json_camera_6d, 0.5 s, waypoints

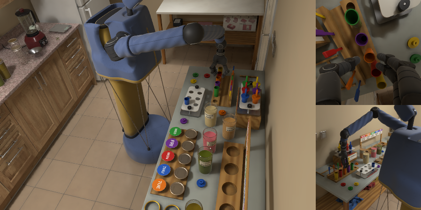R 472 -237 2045, 11 73 67, -74 -40 55, 44, tips 0 -34 176, 15 32 178, -15 33 178. Base. Camera 1397, -11 -73 -68
{"arm": {"position": [0.472, -0.237, 2.045], "rotation": [-0.666, 0.554, -0.499, -0.738, -0.395, 0.547], "gripper": 0.044, "thumb": [0.000, -0.034, 0.176], "index": [0.015, 0.032, 0.178], "middle": [-0.015, 0.033, 0.178]}, "base": [0.000, 0.000, 0.000]}

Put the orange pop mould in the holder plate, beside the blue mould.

{"arm": {"position": [0.475, -0.215, 2.066], "rotation": [-0.666, 0.555, -0.498, -0.738, -0.394, 0.547], "gripper": 0.044, "thumb": [0.000, -0.034, 0.176], "index": [0.015, 0.032, 0.178], "middle": [-0.015, 0.033, 0.178]}, "base": [0.000, 0.000, 0.000]}
